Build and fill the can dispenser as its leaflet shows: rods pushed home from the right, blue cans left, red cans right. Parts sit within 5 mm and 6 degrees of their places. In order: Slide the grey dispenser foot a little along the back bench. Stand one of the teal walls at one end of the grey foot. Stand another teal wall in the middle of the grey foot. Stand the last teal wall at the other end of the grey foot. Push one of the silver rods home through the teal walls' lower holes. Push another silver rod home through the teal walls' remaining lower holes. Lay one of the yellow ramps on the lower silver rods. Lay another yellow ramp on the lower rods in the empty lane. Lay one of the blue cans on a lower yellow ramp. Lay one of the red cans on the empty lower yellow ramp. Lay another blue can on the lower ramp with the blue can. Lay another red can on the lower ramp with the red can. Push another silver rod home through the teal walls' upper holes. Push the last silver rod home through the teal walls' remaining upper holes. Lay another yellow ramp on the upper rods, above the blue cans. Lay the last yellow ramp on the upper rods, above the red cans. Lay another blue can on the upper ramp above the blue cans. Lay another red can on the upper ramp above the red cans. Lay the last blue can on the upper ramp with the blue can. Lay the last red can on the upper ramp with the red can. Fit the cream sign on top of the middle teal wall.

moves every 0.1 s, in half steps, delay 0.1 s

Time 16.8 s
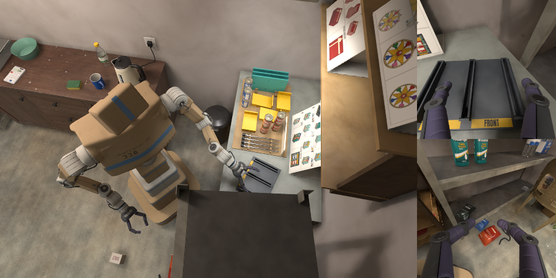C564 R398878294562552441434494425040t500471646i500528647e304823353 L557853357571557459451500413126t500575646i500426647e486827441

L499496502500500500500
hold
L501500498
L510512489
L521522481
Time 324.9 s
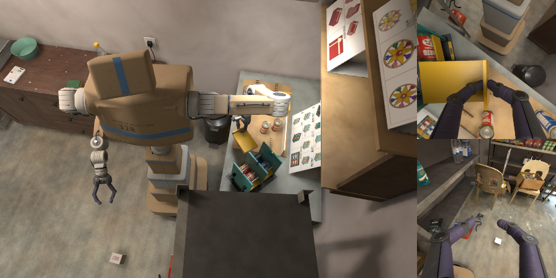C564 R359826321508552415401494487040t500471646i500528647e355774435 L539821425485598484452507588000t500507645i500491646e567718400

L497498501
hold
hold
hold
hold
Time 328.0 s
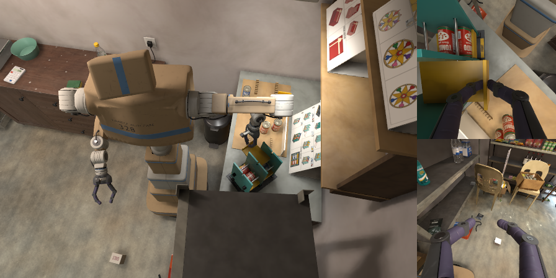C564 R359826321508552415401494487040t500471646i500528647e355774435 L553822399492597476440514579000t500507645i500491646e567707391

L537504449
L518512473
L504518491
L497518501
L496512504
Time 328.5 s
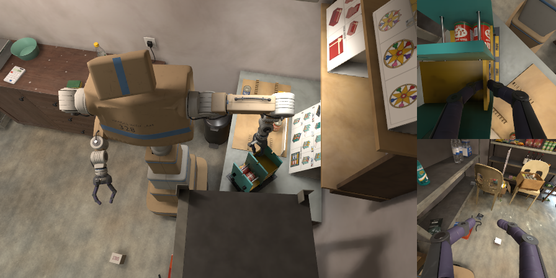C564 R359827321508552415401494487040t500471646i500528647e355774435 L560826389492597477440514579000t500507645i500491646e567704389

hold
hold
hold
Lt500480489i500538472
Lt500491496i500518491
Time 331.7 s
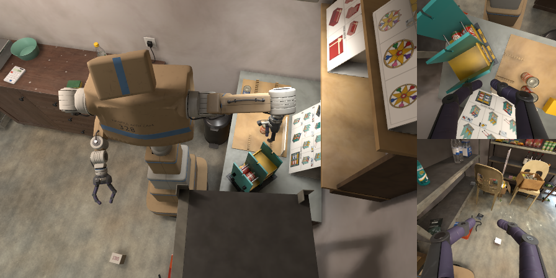C564 R359826321508552415401494487040t500471646i500528647e355774435 L572793398493599485484514598014t500515646i500485647e560681378

B496504517
B493507532
B489509546
B486511557
B484514566
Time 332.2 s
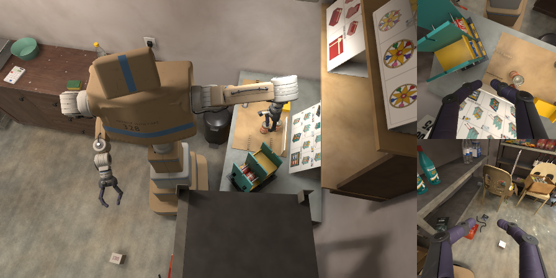C564 R371827318517552416403494477040t500471646i500528647e356774432 L575793417495599484474514595014t500515646i500485647e564682393

B483515572
B482515576
B483515574
B483514570
L498496499501500498500 B485513562
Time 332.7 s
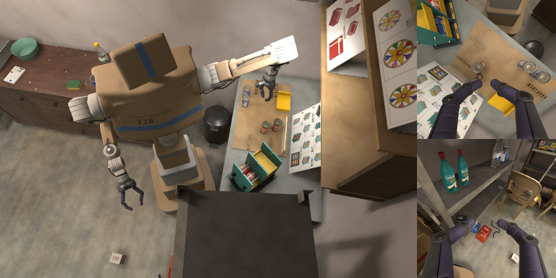C564 R402826316538552424412494452040t500471646i500528647e357774422 L573793466499599483450514585014t500515646i500485647e569681438

B487511554
B490509541
B494506528
B497503513
hold
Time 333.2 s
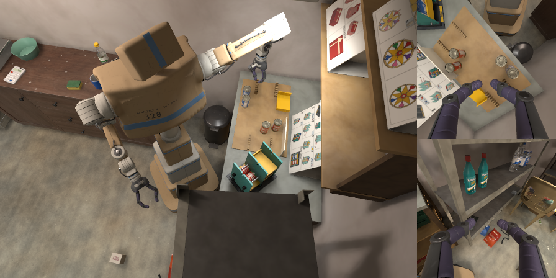C564 R421826319550552431421494439040t500471646i500528647e360774416 L566793494503599484437514576014t500515646i500485647e565681468

hold
L498498499
hold
hold
hold
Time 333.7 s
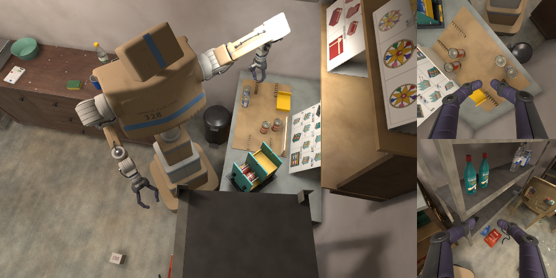C564 R421827319550552431421494439040t500471646i500528647e360774416 L566793494502599484437514576014t500515646i500485647e565681470

hold
hold
R498504499e502506501 L498502499e495500506
R498516499e504518502 L498514499e491504513
R498530499e505532503 L498528499e487516518
R497542501e505542503 L497540501e487526518
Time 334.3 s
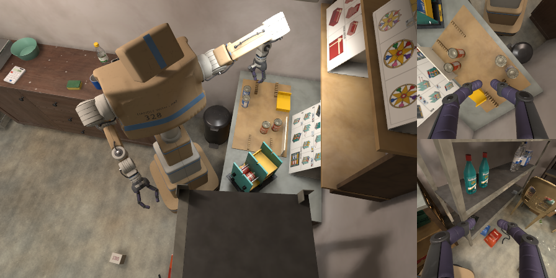C564 R421828319550552431421494439040t500471646i500528647e360776416 L566795494502599484437514576014t500515646i500485647e564682471

R497552501e506546501 L498550499e487536521
R498554499e506546501 L498552499e490540520
R498548499e504544500 L498546499e493538514
R498540499e504542502 L498538499e493536510
R497540501e504542502 L496538498e494536508
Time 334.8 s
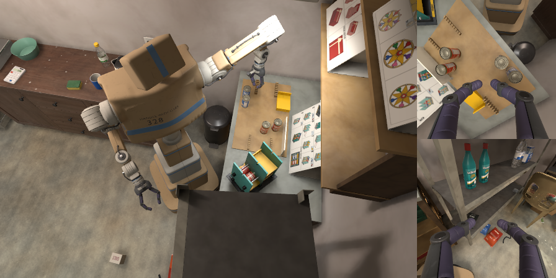C564 R421841319550552431421494439040t500471646i500528647e362787416 L566808494502599484437514576014t500515646i500485647e561691476

R498542499e504542502 L496540500e493538510
R498540499e502542501 L498538499e493536510
R498538499e502540501 L498536499e492534507
R498538499e503542504 L498536499e492536507
R498540499e503542504 L498538499e491536509
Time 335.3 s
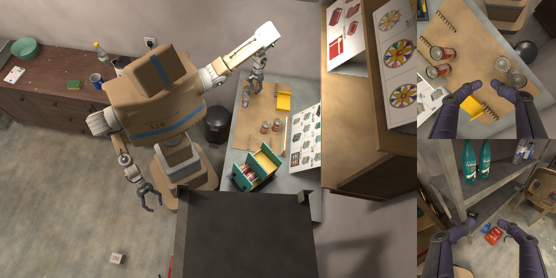C564 R421852319550552431421494439040t500471646i500528647e362798416 L566819494503599484437514576014t500515646i500485647e559700478

R498540499e504542502 L498540499e492538512
R498538499e504540502 L498538499e489536513
R498530499e502540505 L498528499e486528511
R497518501e502530505 L498516499e485516508
R497508501 Le489506508
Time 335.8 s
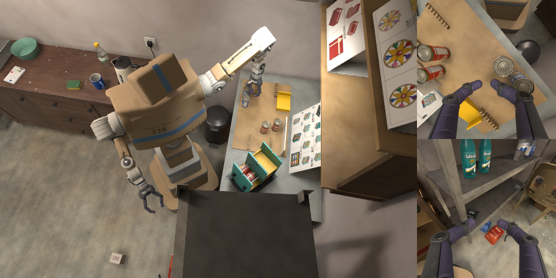C564 R421862319550552431421494439040t500471646i500528647e363809416 L566829494503599484437514576014t500515646i500485647e557709481

R498500499
hold
hold
hold
L513494509503508499500
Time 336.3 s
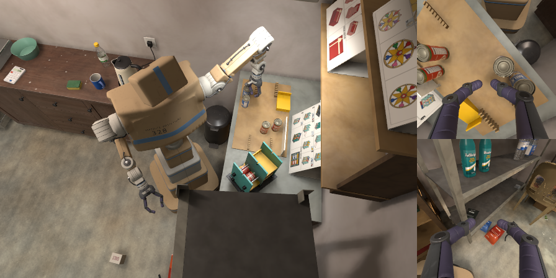C564 R421863319550552431421494439040t500471646i500528647e363811417 L566830494503599484437514576014t500515646i500485647e555709482

L532490521506516496500
L551490528507522495500
L561490530510526494500
L562490529511530492500
L559490525512532490500
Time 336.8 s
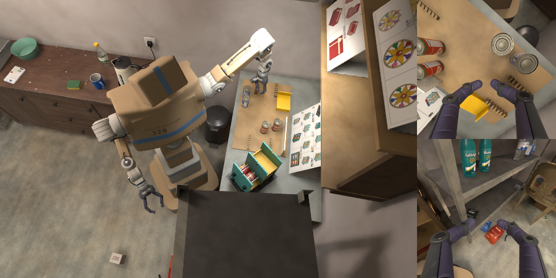C564 R421863319550552431421494439040t500471646i500528647e363811417 L578828500504599489452511587014t500515646i500485647e556711481

L556494521512532490500
L555498523514532489500
L558508531513532488500
L562518542510532489500
L567528549507530490500
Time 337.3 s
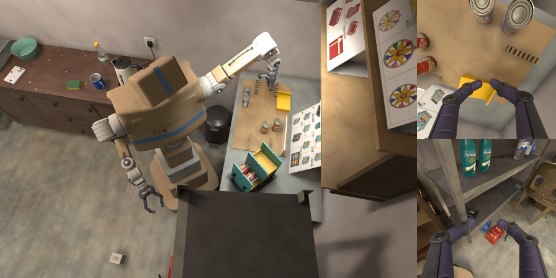C564 R421863319550552431421494439040t500471646i500528647e363811417 L594829508510599498480504598014t500515646i500485647e560715480

L572534554505530489500
L579538548506530487500
L580538536508528488500
L575534511512526490500
L566530493513522491500
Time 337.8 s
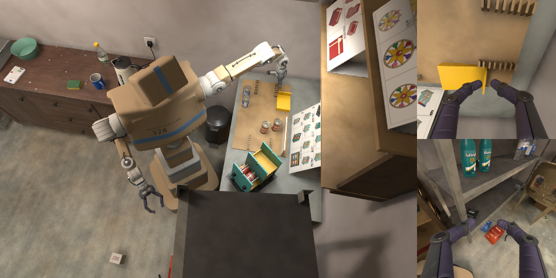C564 R421863319550552431421494439040t500471646i500528647e363811417 L614839519517598500508499600014t500515646i500485647e563736487

L549522487513516493500
L534514486509510496500
L516506490504504496500
hold
L496498498501500498500
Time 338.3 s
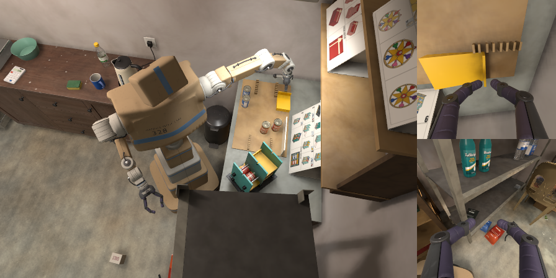C564 R421863319550552431421494439040t500471646i500528647e363811417 L625844517522597504518491598014t500515646i500485647e565746486

hold
hold
L503518499
L505540498500502500500
L504550497
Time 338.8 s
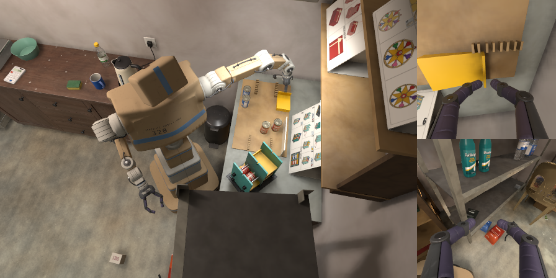C564 R420863319550552431421494439040t500471646i500528647e363811417 L625847517522597505518491598014t500515646i500485647e565748486

L504540497
L499532497
L496526498
L496514498
hold
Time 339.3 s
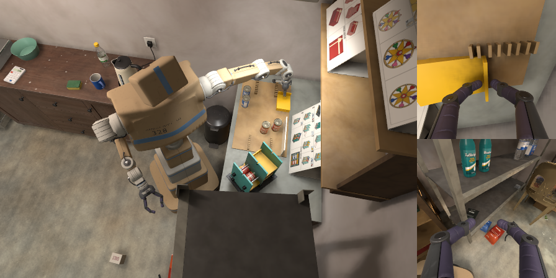C564 R421863319550552431421494439040t500471646i500528647e363811417 L626857516522598504519491598014t500515646i500485647e562765486

hold
L496496498
Lt500495500i500505500
hold
Lt500495500i500505500
Lt500495500i500505500
Lt500495500i500501500
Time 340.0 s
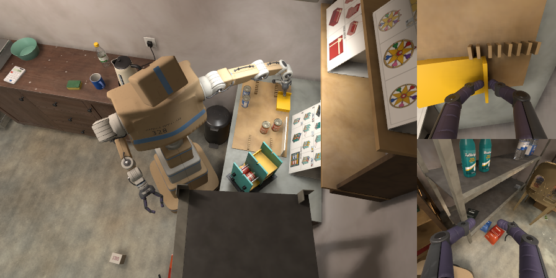C564 R421863319550552431421494439040t500471646i500528647e363811417 L626857517522597504519491598005t500511646i500488647e562766486

Lt500495498i500508497
Lt500484491i500525486
Lt500475484i500538474
Lt500473481i500541470
Lt500473482
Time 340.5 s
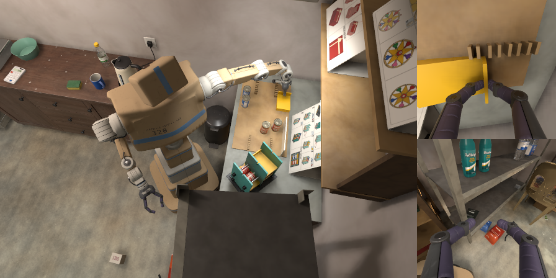C564 R421863319550552431421494439040t500471646i500528647e363811417 L626857517522597504519491598000t500507645i500491646e562766486

L496492498
L496478498i500540471
L497462496t500474483
L497452496
L496448498
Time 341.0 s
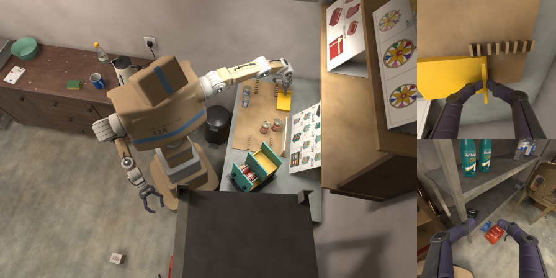C564 R421863319550552431421494439040t500471646i500528647e363811417 L626853516522597504519491598000t500506644i500490646e563760486

L496454500
L496464498
hold
L497490496
hold
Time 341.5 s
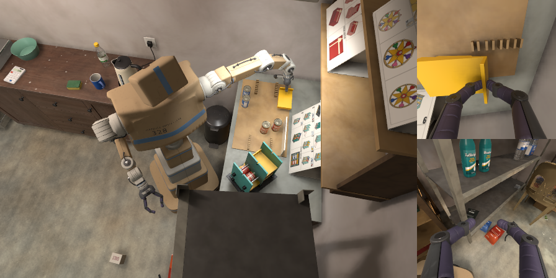C564 R421863319550552431421494439040t500471646i500528647e363811417 L626845517522597505519491598000t500506644i500490646e565749486

hold
L496496498
hold
L489488499
L477476502501498503500
L460462504504496506500t500476485i500542470
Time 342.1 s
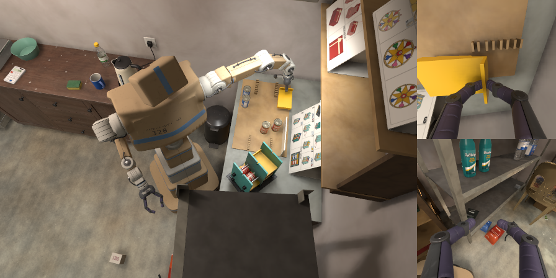C564 R421863319550552431421494439040t500471646i500528647e363811417 L625844517522597505519491598000t500506644i500490646e565747486

L446452504505492507500
L434446507506488505500
L428444509505484503500
L432446511505482498500
L441452511504482496500
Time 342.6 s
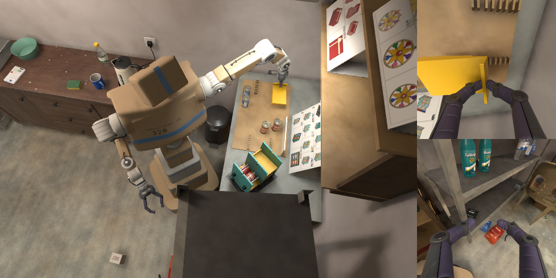C564 R421863319550552431421494439040t500471646i500528647e363811417 L612833519518598511511487599000t500506644i500490646e563727484

L455462509504484496500
L468472506504488497500
L479484503501492498500
hold
hold
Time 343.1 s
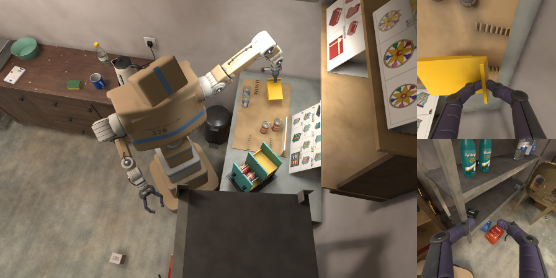C564 R421863319550552431421494439040t500471646i500528647e363811417 L601825521520596517498483599000t500506644i500490646e559715481

Li500542468
hold
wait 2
L497494501
hold
hold
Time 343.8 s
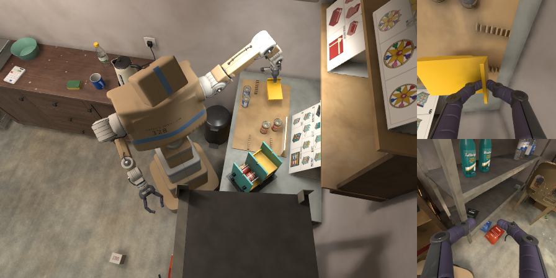C564 R421863319550552431421494439040t500471646i500528647e363811417 L601824521520596517498483599000t500506644i500490646e559715482

hold
R498496499 L498494499
R498486499e504488502 L498484499e496488507
R498474499e505474503 L497470501e494474513
R498460499e504462502 L497458501e492460516
R498450499e503456504 L498450499e490454515
R498444499e502454505 L498444499e489450513
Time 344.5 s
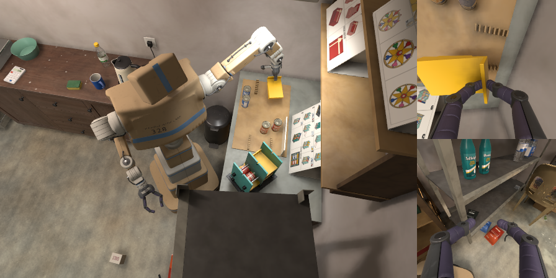C564 R421858319550552431421494439040t500471646i500528647e363806417 L601819521520596517498483599000t500506644i500490646e557709483

R498452499e503456504 L498448499e493454510
R498454499e503456504 L498450499e494456508
R498454499e504456502 L498450499e495456506
R498454499e502456501 L496452498t500477486e496458507
R498456499e502456501 L496454498e496458507
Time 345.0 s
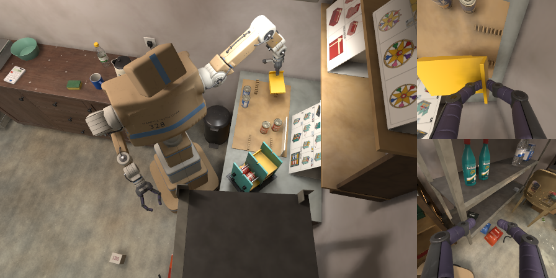C564 R421845319550552431421494439040t500471646i500528647e363795418 L601806521520596517498483599000t500506644i500490646e555696486

R498458499e504458502 L498456499e498460508
R498456499e504458502 L498454499e496460507
R498458499e504458502 L498456499e496462507
R498458499e502458501 L499456497e496462507
R498458499e502458501 L498456499e496462507
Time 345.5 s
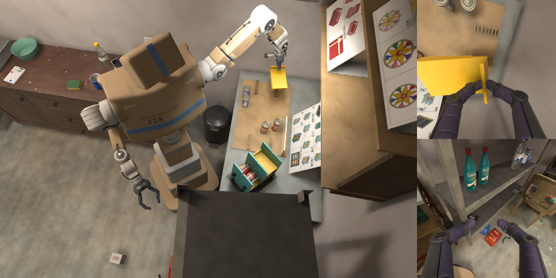C564 R421834319550552431421494439040t500471646i500528647e364783418 L601795521520596517498483599000t500506644i500490646e554685488

R498460499e504458502 L498456499e497462510
R498468499e505458498 L496466498i500543467e499468511
R498480499e505472498 L498480499e499482511
L498492499e498498508
hold
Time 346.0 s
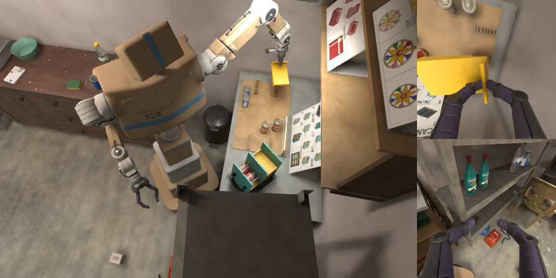C564 R421826319550552431421494439040t500471646i500528647e364773417 L601787521520596517498483599000t500506644i500490646e553676490

hold
R498498499
hold
B500496500
B501485500
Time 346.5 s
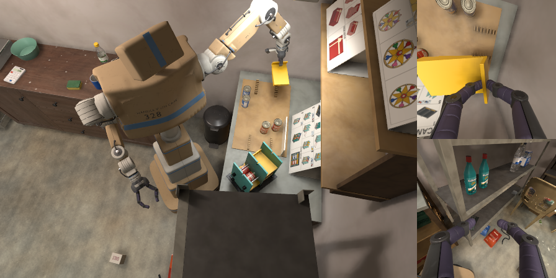C564 R421826319550552431421494439040t500471646i500528647e364773417 L601787521520596517498483599000t500506644i500490646e553676490

B502469500
B503456500
B504447500
B505445500
L502500501 B504448500
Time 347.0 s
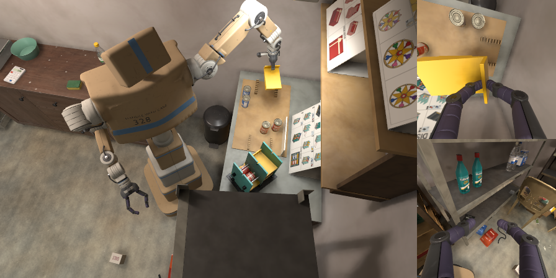C564 R405826310550552431421494439040t500471646i500528647e349774408 L586786512520596517498483599000t500506644i500490646e537675481

B503456500
B502469500
B501486501
B500492508
Lt500477487i500543466 B498489521
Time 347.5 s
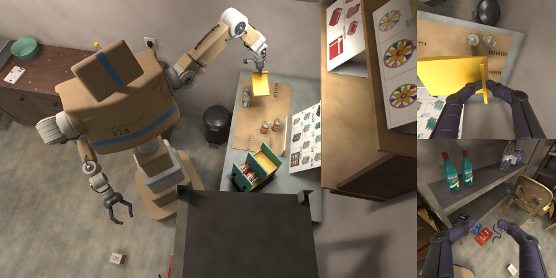C564 R389826299550552431421495439040t500471646i500528647e334773398 L569786501521596517497483599000t500506644i500490646e522677471

B497481536
B497474550
B497468561
B496464569
B496462572
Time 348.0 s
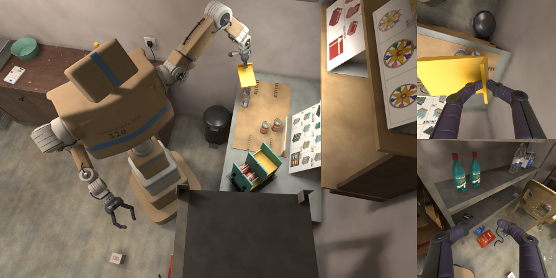C564 R394826294559552439431494428040t500471646i500528647e324773382 L543786520518596520483483597000t500506645i500490646e500675482

B496461574
B496463570
B497468561
B497472553
B497480538
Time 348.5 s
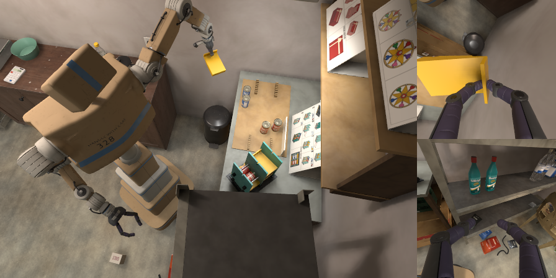C564 R405825286573552455451494413040t500471646i500528647e315773355 L492787543512597523459483590000t500506645i500490646e460676495

B498488522
hold
hold
hold
hold
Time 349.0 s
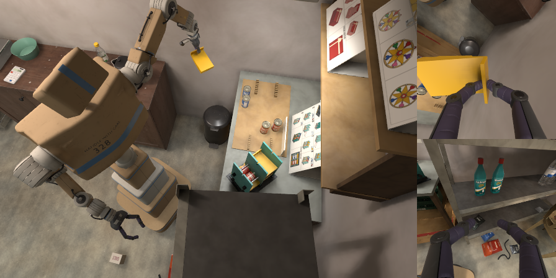C564 R408826285576552461458494409040t500471646i500528647e313773346 L476787547510597524453483587000t500506645i500490646e447677497

hold
hold
hold
hold
L516504481496508503500
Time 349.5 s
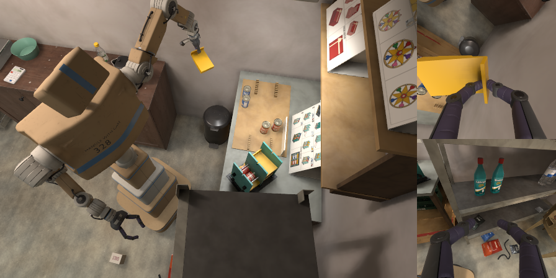C564 R408826284576552461458494410040t500471646i500528647e313773346 L476787547510596524453483587000t500506645i500490646e447676497

L534510459495516506500
L547520441494522508500
L557528426490528506500
L562536417490530502500
L560538416492526498500
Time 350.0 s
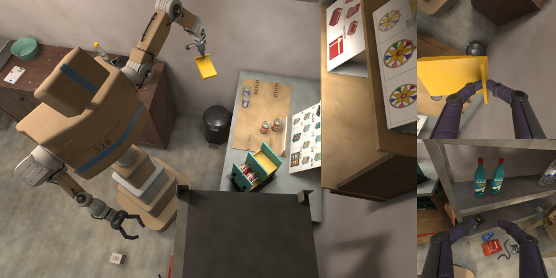C564 R408826284576552461458494410040t500471646i500528647e313773346 L486791535509598518468486594000t500506645i500490646e453679496

L555540416493524496500
L551540416495522493500t500477487i500543465
L549542411496522489500
L546542409497520487500
L542542407499518484500
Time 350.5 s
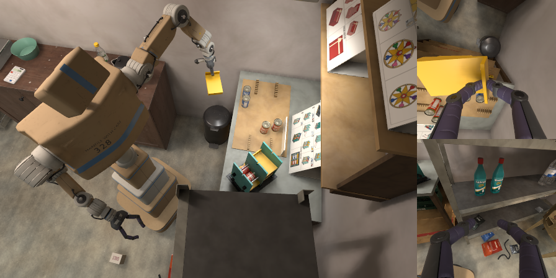C564 R408826284576552461458494410040t500471646i500528647e313773346 L501803513516598510489492599000t500506645i500490646e459687495

L542540407500516482500
L539540403499516479500
L537538404499516479500
L536536402502514479500
L534532401503512477500
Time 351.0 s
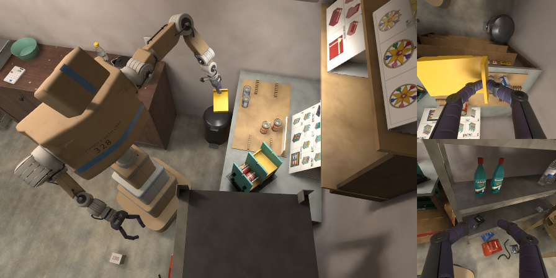C564 R408826284576552461458494410040t500471646i500528647e313773346 L513815488532595506503493600000t500506645i500490646e463701496

L532530400501512476500
L531526397502512474500
L530522396502510474500
L528516395500508473500
L527506393497504470500
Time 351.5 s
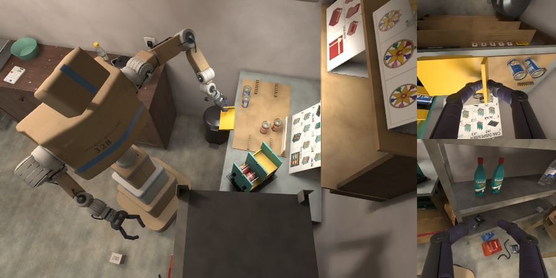C564 R408826284576552461458494410040t500471646i500528647e313773346 L523823461552586504512489599000t500507645i500491646e465722494

L523494391494502468500
L518476397489496468500
L514460404487488469500
L505444427483478476500
L498436445480472486500
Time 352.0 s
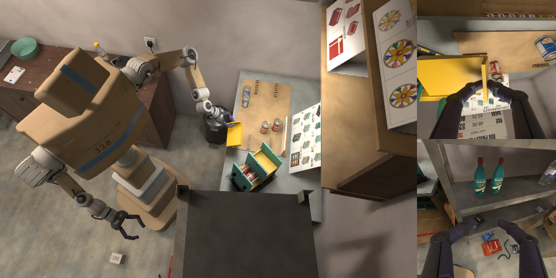C564 R408826284576552461458494410040t500471646i500528647e313773346 L530820434572569500507492599000t500507645i500491646e465741485

L493442461480470495500
L489448468482470504500
L487462476487472512500
L487474485491474518500
L485490486493476523500
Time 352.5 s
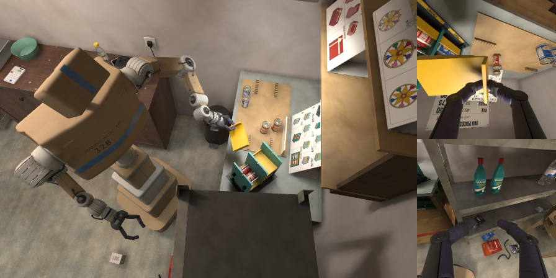C564 R408826284576552461458494410040t500471646i500528647e313773346 L529807423572569509481507598000t500507645i500491646e460754479

L480504481493478528500
L478512473492482530500
L477520470493484532500
L477528470490486533500
L477532470486490533500
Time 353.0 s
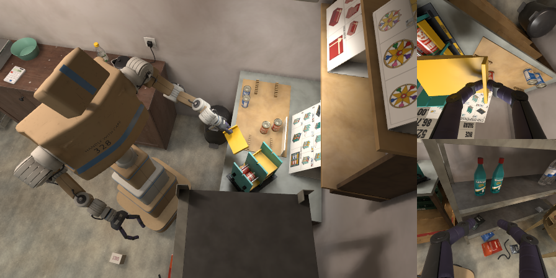C564 R408826284576552461458494410040t500471646i500528647e313773346 L523810418549586515462506592000t500507645i500491646e446776453

L478532473481492529500
L482528478479496523500
L487522485482498518500
L495514488487500512500
L496506494493500505500
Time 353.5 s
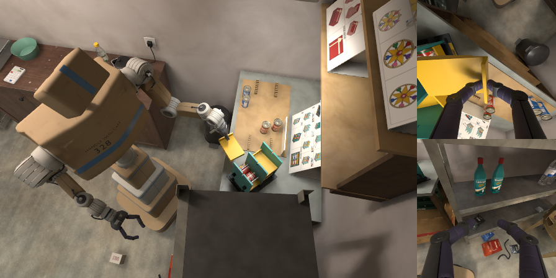C564 R408826284576552461458494410040t500471646i500528647e313773346 L518819412525597503455509589000t500507645i500491646e443778435

L497500496
hold
hold
hold
hold
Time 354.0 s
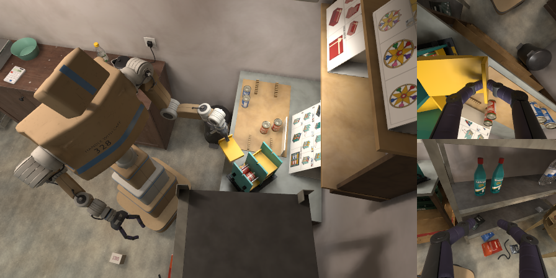C564 R408826284576552461458494410040t500471646i500528647e313773346 L518820411522597500454511588000t500507645i500491646e443778432

L499500493499496502500t500478488i500543464
L502502483501494503500
L508500479501496503500
L513498479
L513496484
L513496488498500499500
